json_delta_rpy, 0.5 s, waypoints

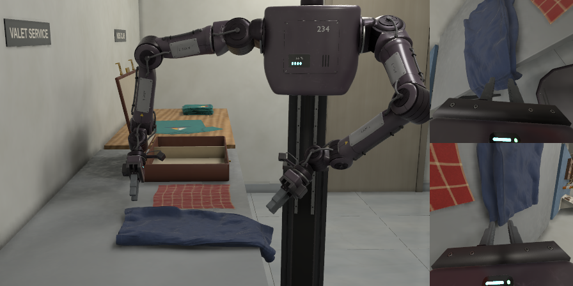R 178 -567 62, 69 12 -72, 71 12 70, 28. L 224 -106 59, 36 -63 -69, -79 18 -58, 28. Base. Camera 1655 -42 571, -96 -16 -21, -17 99 0

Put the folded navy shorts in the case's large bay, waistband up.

{"right": {"position": {"x": 1.7, "y": 0.8, "z": 30.0}, "rotation": {"roll": 0.0, "pitch": 1.6, "yaw": 0.4}, "grip": 0.54}, "left": {"position": {"x": -0.8, "y": 20.5, "z": 22.1}, "rotation": {"roll": -1.9, "pitch": 10.4, "yaw": 7.2}, "grip": 0.43}, "base": {"forward": -0.1, "left": 0.0, "turn_left": 0.0}}
